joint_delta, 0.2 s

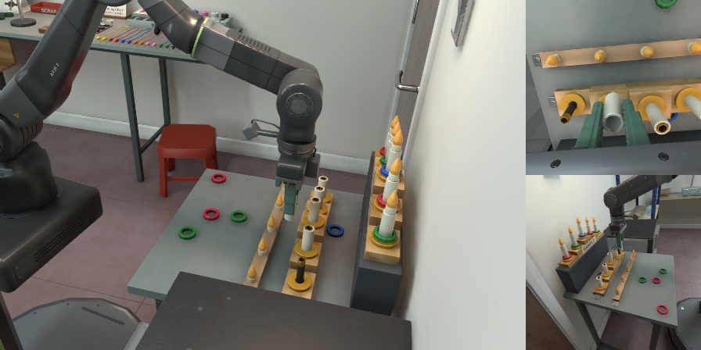R joints 75 49 61 0 70 7, 157 -610 142, 0 0 -100, 99 14 0, 21. Torso joints 420. Base. Camera -545 -816 680, 78 30 -54, 38 -93 4

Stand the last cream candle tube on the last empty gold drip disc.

R543526445498529457497 B500500500
